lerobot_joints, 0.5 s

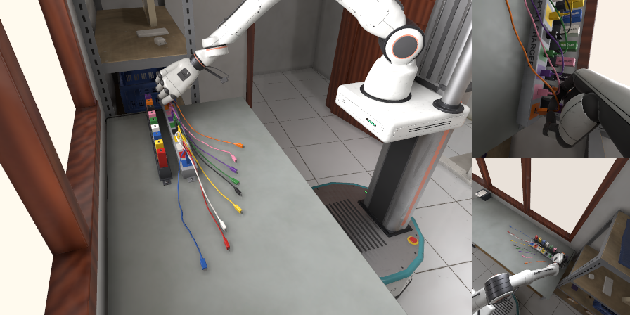R joints 29 49 85 -72 -22 1, 794 -355 71, 43 -60 -68, 74 66 -12, 0, tips 24 54 154, 27 77 156, 9 63 93, -14 60 83, -30 58 75. Torso joints 566. Base. Camera 882 820 651, -25 -76 -61, -95 31 0
{"j1.pos": 29.2, "j2.pos": 48.8, "j3.pos": 85.5, "j4.pos": -71.8, "j5.pos": -21.7, "j6.pos": 0.6, "grip.pos": 0, "thumb_x.pos": 23.8, "thumb_y.pos": 53.9, "thumb_z.pos": 154.5, "index_x.pos": 27.0, "index_y.pos": 76.7, "index_z.pos": 156.2, "middle_x.pos": 9.5, "middle_y.pos": 63.1, "middle_z.pos": 92.8, "ring_x.pos": -13.9, "ring_y.pos": 59.8, "ring_z.pos": 82.5, "little_x.pos": -30.4, "little_y.pos": 58.3, "little_z.pos": 75.0, "t1.pos": 565.7, "forward.pos": 0.0, "left.pos": 0.0, "turn_left.pos": 0.0}

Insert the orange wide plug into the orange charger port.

{"j1.pos": 28.4, "j2.pos": 47.9, "j3.pos": 89.2, "j4.pos": -45.3, "j5.pos": -22.2, "j6.pos": -19.5, "grip.pos": 0, "thumb_x.pos": 25.7, "thumb_y.pos": 64.9, "thumb_z.pos": 149.5, "index_x.pos": 28.5, "index_y.pos": 67.6, "index_z.pos": 151.2, "middle_x.pos": 9.5, "middle_y.pos": 63.3, "middle_z.pos": 90.3, "ring_x.pos": -14.2, "ring_y.pos": 61.0, "ring_z.pos": 80.0, "little_x.pos": -30.4, "little_y.pos": 59.3, "little_z.pos": 73.2, "t1.pos": 565.7, "forward.pos": 0.0, "left.pos": 0.0, "turn_left.pos": 0.0}
